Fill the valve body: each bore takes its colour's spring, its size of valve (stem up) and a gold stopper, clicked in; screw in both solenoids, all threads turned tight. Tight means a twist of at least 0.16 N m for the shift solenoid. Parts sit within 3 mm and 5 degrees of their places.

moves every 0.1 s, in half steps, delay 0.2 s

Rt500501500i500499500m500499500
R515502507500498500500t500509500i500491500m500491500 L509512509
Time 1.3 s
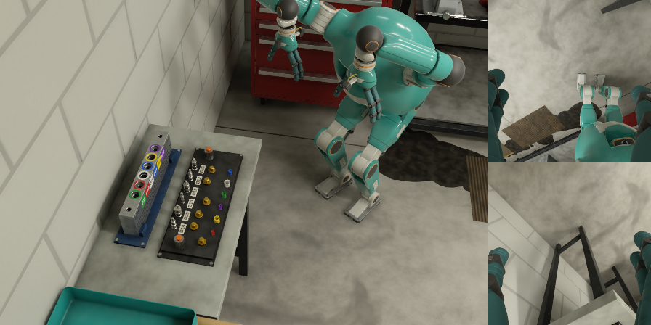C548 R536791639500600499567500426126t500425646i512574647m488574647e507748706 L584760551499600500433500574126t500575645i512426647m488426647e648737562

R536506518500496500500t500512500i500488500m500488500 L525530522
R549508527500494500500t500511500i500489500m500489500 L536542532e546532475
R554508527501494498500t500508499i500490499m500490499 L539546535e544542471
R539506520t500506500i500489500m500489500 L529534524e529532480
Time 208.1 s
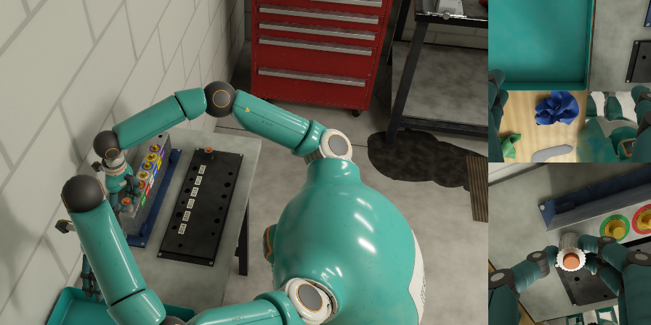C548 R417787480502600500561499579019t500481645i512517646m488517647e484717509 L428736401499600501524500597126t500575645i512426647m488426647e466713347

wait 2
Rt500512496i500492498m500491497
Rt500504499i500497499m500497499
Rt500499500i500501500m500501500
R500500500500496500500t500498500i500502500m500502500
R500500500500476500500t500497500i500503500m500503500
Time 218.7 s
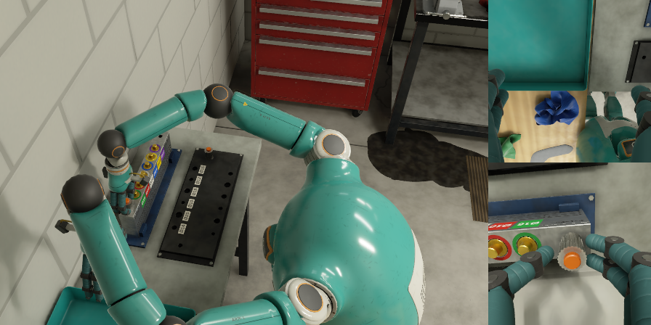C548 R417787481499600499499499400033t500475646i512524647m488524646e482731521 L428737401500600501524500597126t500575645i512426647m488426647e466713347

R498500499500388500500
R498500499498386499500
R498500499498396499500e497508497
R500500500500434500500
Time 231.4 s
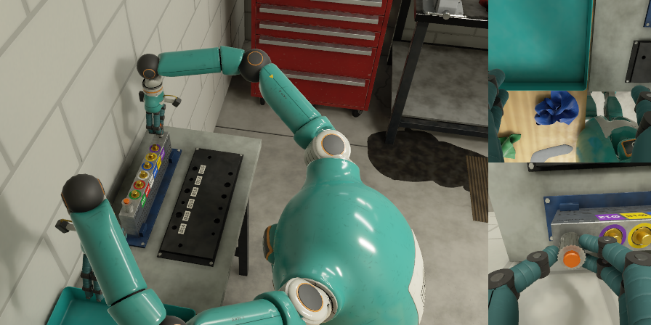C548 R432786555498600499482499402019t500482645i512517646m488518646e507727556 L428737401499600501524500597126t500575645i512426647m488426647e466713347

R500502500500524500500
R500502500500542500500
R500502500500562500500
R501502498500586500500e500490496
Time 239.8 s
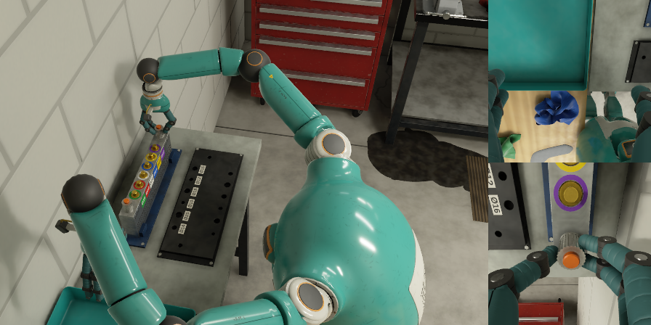C548 R432787554499600502407499536019t500481645i512517646m488517647e507726555 L428737401499600501524500597126t500575645i512426647m488426647e467712347

R498500499502618501500e496488489
R498500499500618500500
R498500499500618500500
R498500499500618500500e494488489
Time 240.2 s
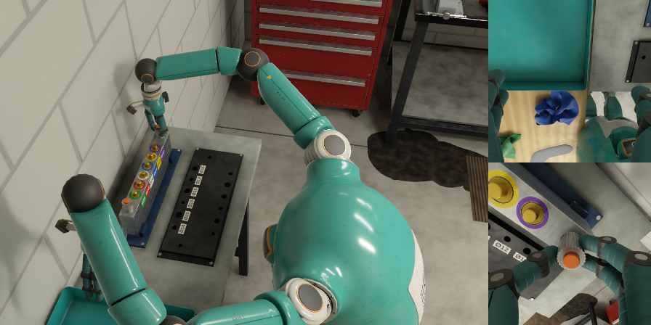C548 R431787554501600501479499598019t500481645i512517646m488517647e505724553 L428737401499600501524500597126t500575645i512426647m488426647e466713347

R497500501502620501500
R497500501502620501500
R499500502500618500500e495490491
R499500502500620500500
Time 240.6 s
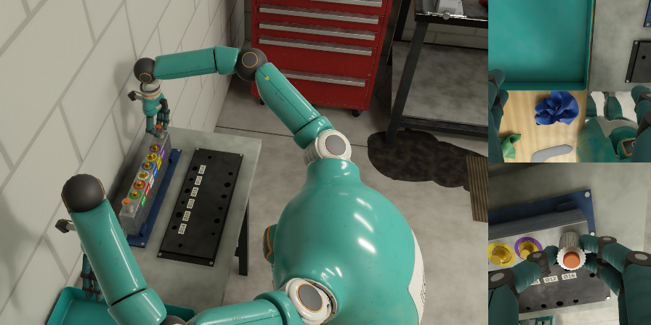C548 R431787554502600500553499585019t500481645i512517646m488517647e505722551 L428737401499600501524500597126t500575645i512426647m488426647e467713347

R499500502503612499500
R500500500500570500500
R500500500500526500500
hold
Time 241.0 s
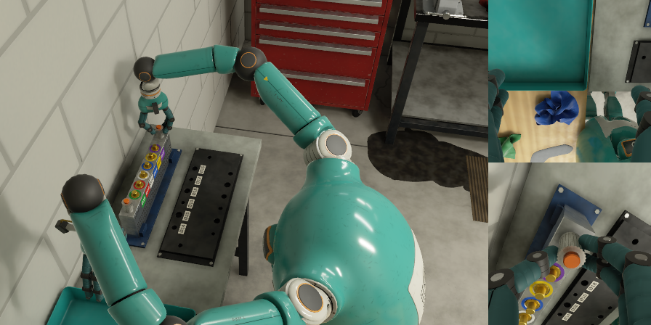C548 R431787554501600498597499525019t500481645i512517646m488517647e504721549 L428737401500600501524500597126t500575645i512426647m488426647e467713347

hold
R500500500500498500500t500511496i500492497m500491497
Rt500504499i500497499m500497499
Rt500499500i500501500m500501500
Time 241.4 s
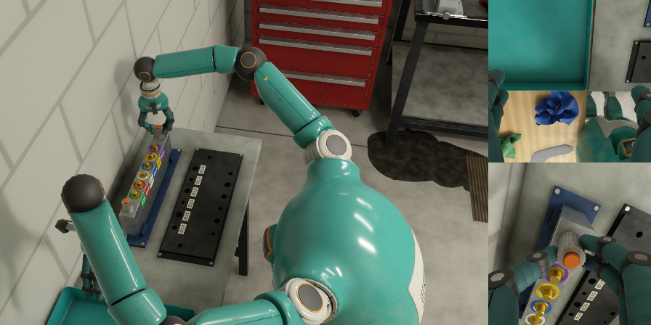C548 R431787554501600499597499525019t500481645i512518646m488517647e504721549 L428737401500600501524500597126t500575645i512426647m488426647e467713347

R500500500500494500500t500498500i500502500m500502500
R500500500500476500500t500497500i500503500m500503500
R500500500500454500500t500496500i500504500m500504500
R501500498500422500500t500495500i500505500m500505500e497502501
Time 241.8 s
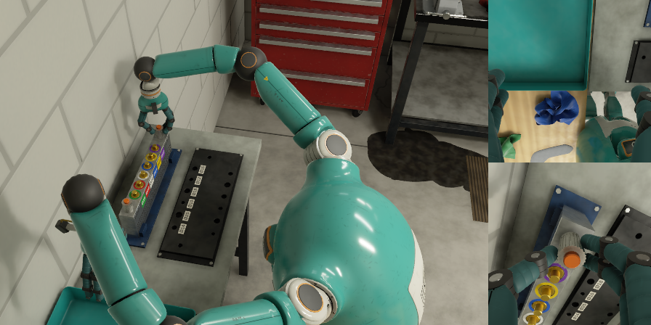C548 R431787554501600499595499532024t500479646i512520647m488520647e504721550 L428737401499600501524500597126t500575645i512426647m488426647e467713347

R501500498500396500500t500497500
R501500498498384499500i500502500
R503500499498382499500e501508507
R502500501500382500500
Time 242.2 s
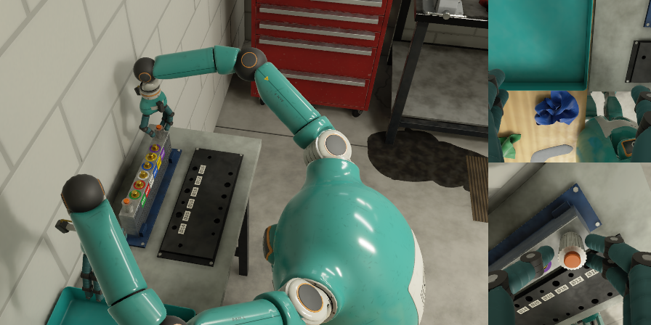C548 R431787553502600500541499591033t500475646i512524647m488524647e504723551 L428737401499600501524500597126t500575645i512426647m488426647e467713347

R502498501500382500500
R503502499498382499500e507510510
R502500501498382499500
R502500501500380500500
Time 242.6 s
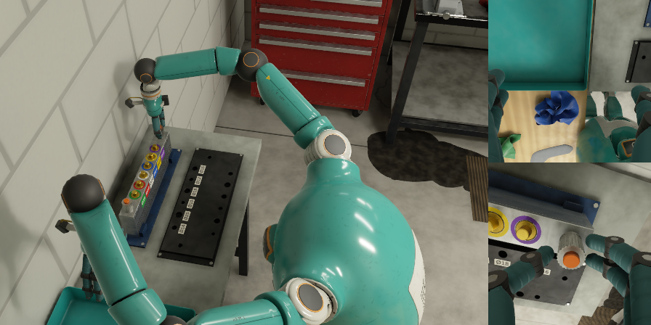C548 R431787553501600501457499590033t500475646i512524647m488525647e505724553 L428737401500600500524500597126t500575645i512426647m488426647e467713347

R502500501500380500500e508508510
R502500501498382499500
R499500502498382499500e506508507
R501502503498380499500
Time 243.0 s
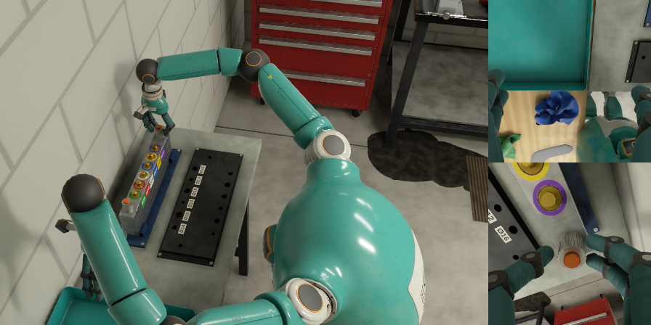C548 R432787554499600502406499534033t500475646i512524647m488525647e507726555 L428736401499600501524500597126t500575645i512426647m488426647e467713347

R499500502500380500500e506508507
R499500502500380500500
R499500502498382499500e500508504
R499500502498382499500
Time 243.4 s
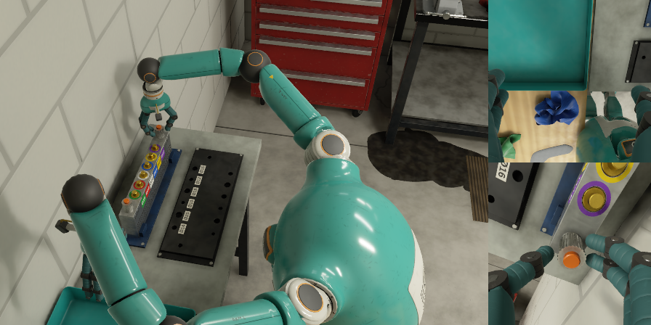C548 R432787554498600501421499439033t500475646i512524647m488525647e508729556 L428737401499600501524500597126t500575645i512426647m488426647e467712347

R498500499500382500500
R497500501500382500500e496508500
R497500501500382500500
R498500499498382499500e495506498
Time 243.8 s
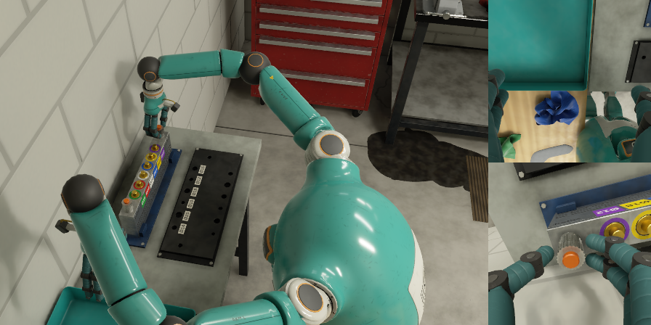C548 R431787554498600499485499401033t500475646i512524647m488525647e507731557 L428737401499600501524500597126t500575645i512426647m488426647e467712347

R500502500498390499500
R500500500500430500500
R500500500500474500500
hold
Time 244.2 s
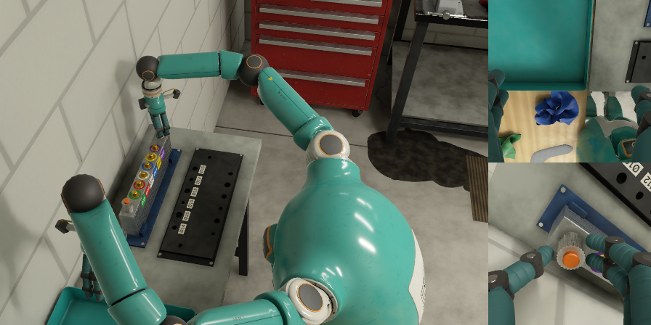C548 R431787554499600498555499416033t500475646i512524647m488525647e506732557 L428737401500600501524500597126t500575645i512426647m488426647e467712347

hold
Rt500505500i500496500m500495500
Ri500495500m500494500
Rt500505500i500495500m500494500
Rt500505500i500495500m500494500
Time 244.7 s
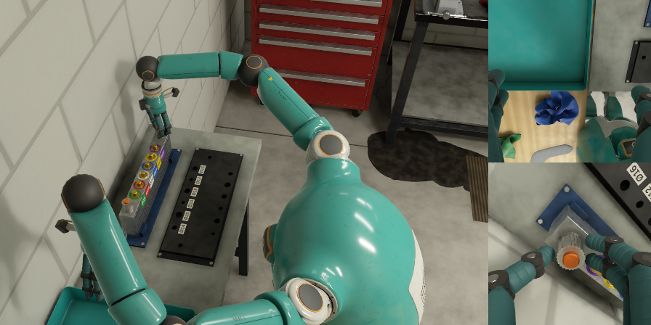C548 R431787554500600498557499418027t500478646i512522647m488521647e506732557 L428737401499600501524500597126t500575645i512426647m488426647e467712347

Rt500501500i500495500m500494500
Ri500495500m500499500
Rt500505498i500497499m500496498
Rt500512496i500494498m500492497
Rt500516494i500491496m500489496
Rt500512496i500493497m500491497
R500500500500504500500t500512496
R500500500502522501500
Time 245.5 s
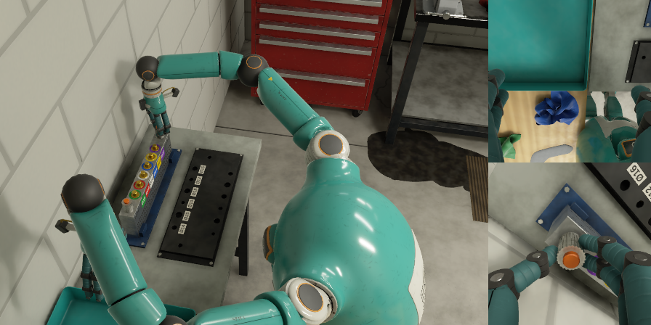C548 R431787554500600498556499417019t500481646i512517646m488517647e506732557 L428737401500600501524500597126t500575645i512426647m488426647e467712347

R500500500502546501500i500492498m500490497
R502500501500578500500e503488499
R502500501500604500500
R503500499500616500500t500512495i500491497m500489496
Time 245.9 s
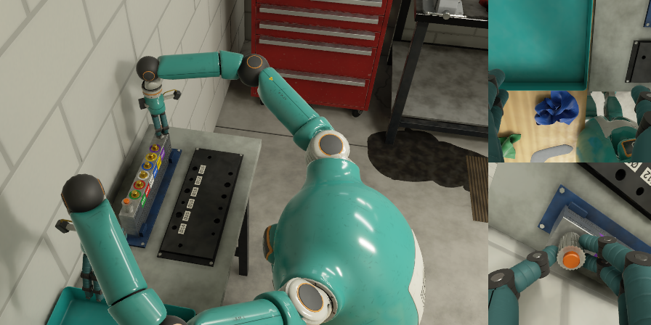C548 R431787554499600498526499403019t500481646i512518647m488518647e507731557 L428737401500600501524500597126t500575645i512426647m488426647e467712347

R501500498502618501500t500513495e503490499
R501500498502620501500
R501500498500620500500t500514495i500490496m500488496e499490497
R501500498500618500500t500515494
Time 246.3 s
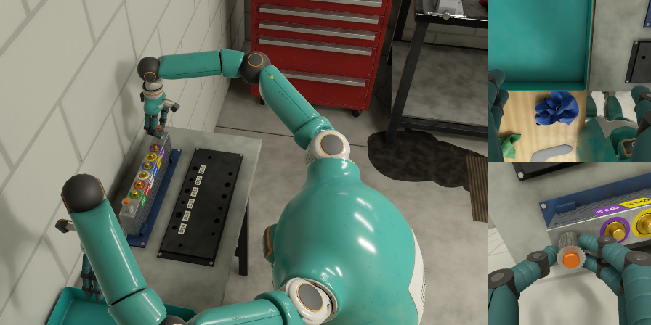C548 R432787554498600500443499418019t500481646i512517647m488517647e508729557 L428736401499600501524500597126t500575645i512426647m488426647e467712347

R501500498500618500500e497486492 Le499500502
R501500498500618500500i500490496m500487495
R501500498500620500500
R499500497501620498500i500489496e494490489
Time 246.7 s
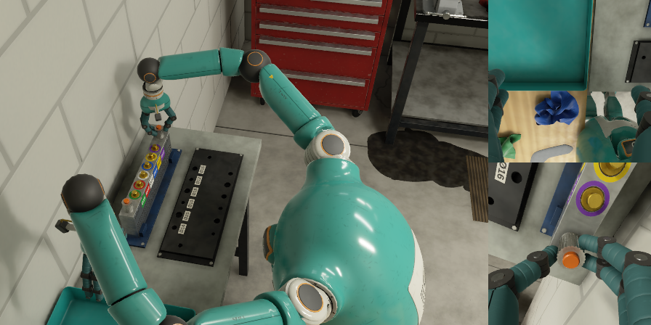C548 R432787554498600501400499492019t500481645i512517646m488517647e507727556 L428737401500600500524500597126t500575645i512426647m488426647e467713347

R499500497503620499500
R499500497502618501500
R498500499502618501500e496490489
R498500499500620500500 Le496506500
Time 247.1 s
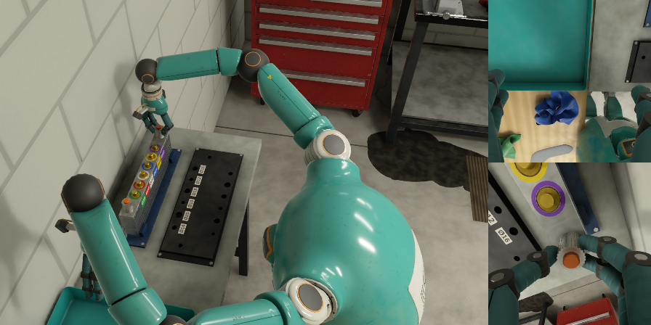C548 R432787554500600502439499579019t500482645i512517646m488517647e506725554 L428737401500600501524500597126t500575645i512426647m488426647e467712347

R498500499500620500500
R498500499500618500500
R498500499502618501500e496488489
R498500499502618501500
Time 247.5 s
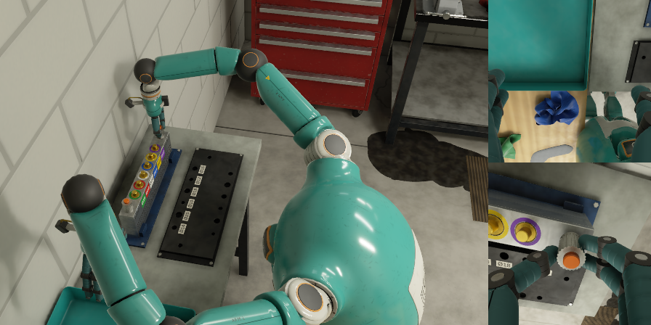C548 R431787554502600501512499599019t500482645i512517646m488517647e505724552 L428737401499600501524500597126t500575645i512426647m488426647e466713347

R500500500502620501500
R499500502500618500500e498488490
R499500502500610500500
R500498500500570500500
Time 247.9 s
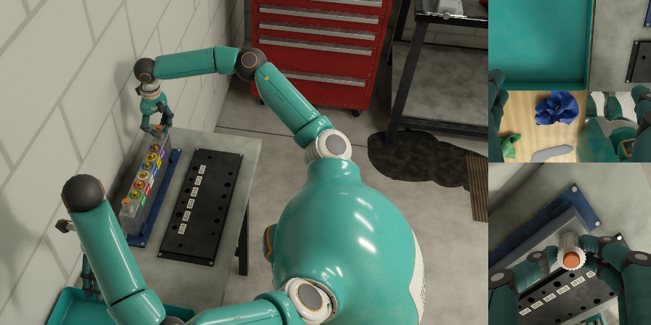C548 R431787554502600499589499545019t500482645i512517646m488517647e504721550 L428737401500600500524500597126t500575645i512426647m488426647e466713347

R500500500500526500500
hold
hold
Rt500512496i500492498m500490497
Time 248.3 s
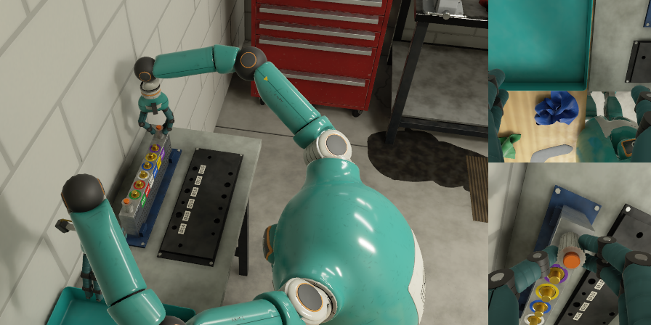C548 R431787554501600498597499525019t500481645i512517647m488517647e504720549 L428737401499600501524500597126t500575645i512426647m488426647e466713347

Rt500504499i500497499m500497499
Rt500499500i500501500m500501500
R500500500500496500500t500498500i500502500m500502500
R500500500500476500500t500497500i500503500m500503500
R501500498500452500500t500496500i500504500m500504500
R501500498500422500500t500495500i500505500m500505500
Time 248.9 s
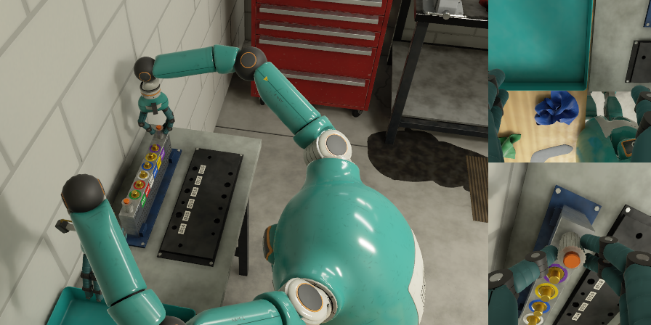C548 R431787554501600499595499532024t500479646i512520647m488520647e504721549 L428737401499600501524500597126t500575645i512426647m488426647e466713347

R501500498500396500500e500506504
R500500500500384500500t500498500i500502500
R500500500500382500500
R503500499498382499500e503508508
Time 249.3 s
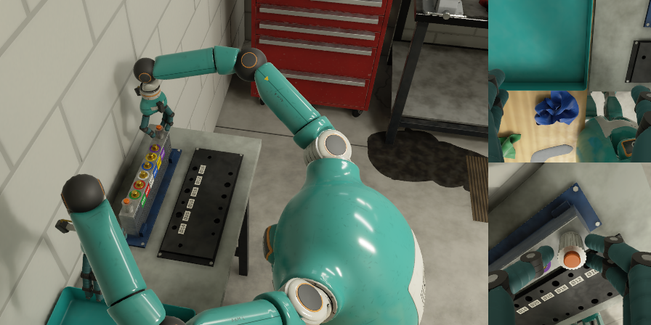C548 R431787554502600500551499586033t500474646i512524647m488524647e504722551 L428737401500600501524500597126t500575645i512426647m488426647e466713347

R503500499498380499500
R502500501500382500500
R502500501498382499500e507506508
R502500501498382499500
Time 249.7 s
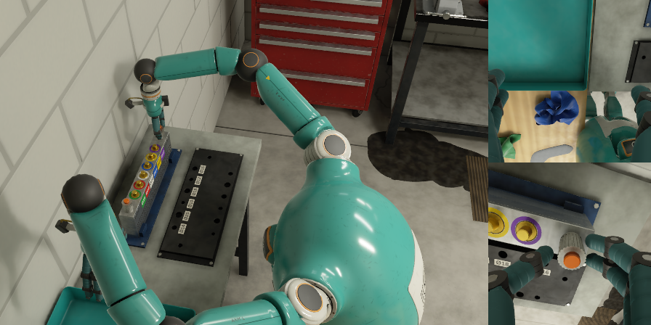C548 R431787554501600502456499590033t500474646i512524647m488525647e505725553 L428737401499600501524500597126t500575645i512426647m488426647e466713347

R502500501500382500500
R502502501500380500500e506512511
R499500502498380499500
R501500503498382499500e502506505
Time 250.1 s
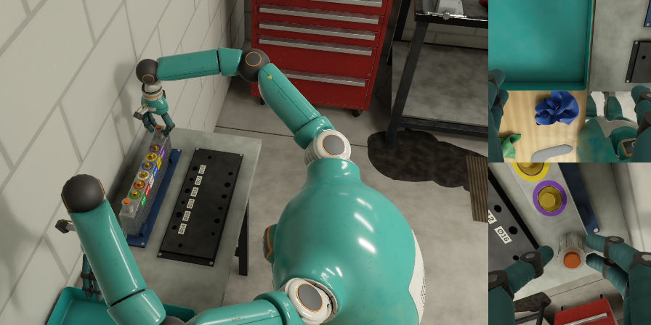C548 R432787554499600502406499534033t500474646i512524647m488525647e507726555 L428737401500600501524500597126t500575645i512426647m488426647e466713347

R501498503498382499500
R500498500500380500500
R499504502500382500500e499510506
R497500501500382500500
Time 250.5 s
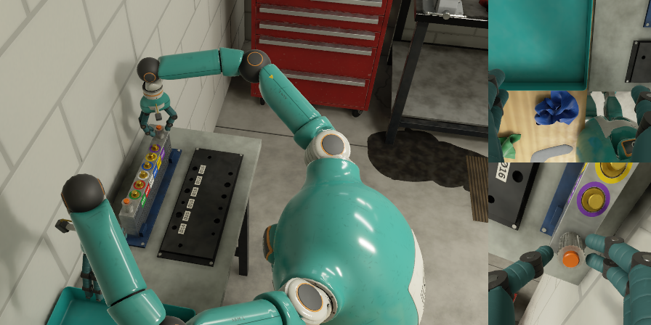C548 R432787554498600501420499439033t500474646i512524647m488525647e507729556 L428737401500600501524500597126t500575645i512426647m488426647e466713347

R497500501498382499500
R499500502498382499500e497508501
R499500502500380500500
R498498499500380500500
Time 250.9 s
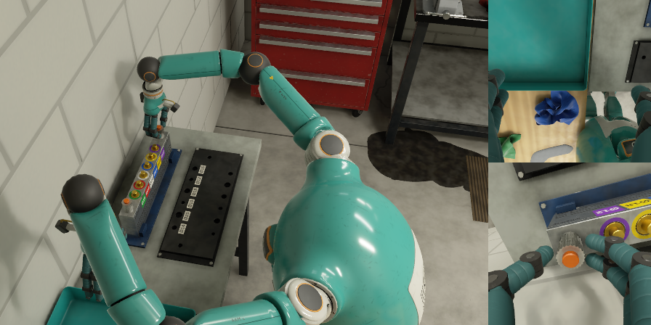C548 R431787555499600499496499400033t500474646i512524647m488525647e507731557 L428737401499600501524500597126t500575645i512426647m488426647e466713347

R498502499500388500500e494508499
R498502499500430500500
R498500499500474500500
R500498500
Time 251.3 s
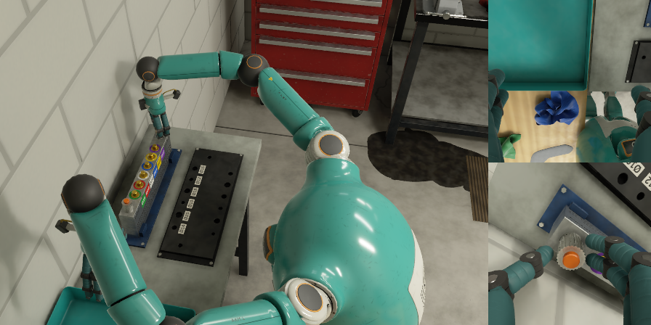C548 R431787554499600499555499417033t500474646i512524647m488525647e506732557 L428737401500600500524500597126t500575645i512426647m488426647e466714347

hold
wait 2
Rt500506500i500495500m500494500
hold
Rt500506500i500495500m500494500
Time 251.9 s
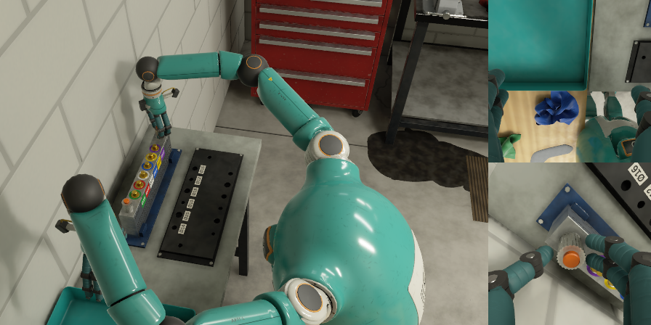C548 R431787554499600498557499418028t500477646i512522647m488522647e506732557 L428737401499600501524500597126t500575645i512426647m488426647e466713347

Rt500506500i500495500m500493500
Rt500501500i500495500m500494500
Rt500509497i500494498m500493497
Rt500525487i500482492m500481491
Rt500539476i500471485m500470484
R500500500500512500500t500541472i500468483m500467482
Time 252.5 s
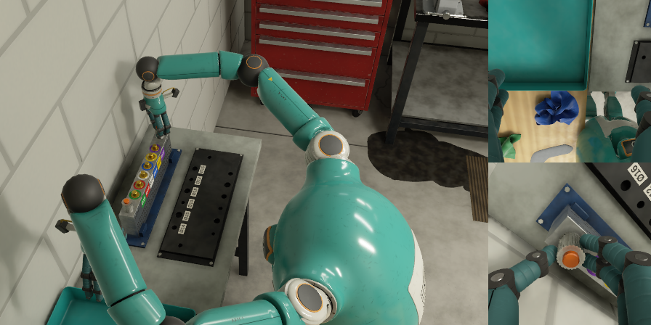C548 R431787554499600498557499418020t500481646i512518647m488517647e506732557 L428737401499600501524500597126t500575645i512426647m488426647e466713347

R500498500500534500500
R503498499500562500500
R503498499500590500500e506490501
R503498499502606501500
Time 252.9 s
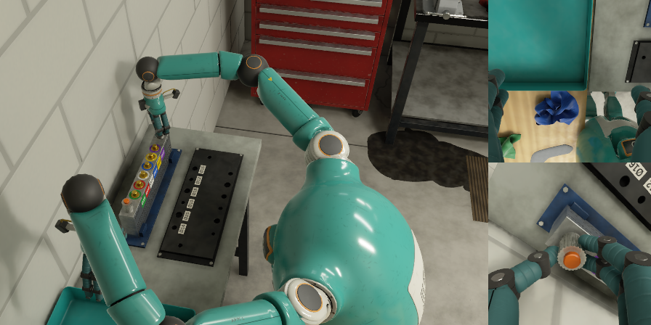C548 R431787554499600498542499409017t500483645i512517646m488516646e506732557 L428737401500600501524500597126t500575645i512426647m488426647e466713347

R503498497502614501500
R502498496502614501500e505484498
R502498496500614500500
R502498496500612500500
